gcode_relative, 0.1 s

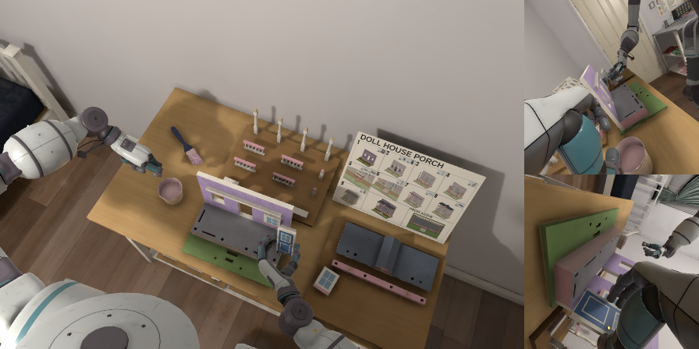R 479 -144 148, 97 -8 -23, 6 99 -9, 55, tips 21 20 153, 33 95 154, 9 95 155. L 564 361 175, -1 -26 -97, 5 96 -26, 19, tips 24 -30 133, 26 -86 135, 9 -54 93. Base. Camera 79 -208 1441, 42 15 -89, 32 -95 0

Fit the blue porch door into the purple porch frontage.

T1 G91 G1 X-0.5 Y23.4 Z-1.1 A0.5 B-2.2 C-0.8 S40.6
T2 G91 G1 X0.0 Y0.0 Z0.0 A0.0 B0.0 C0.0 S19.5
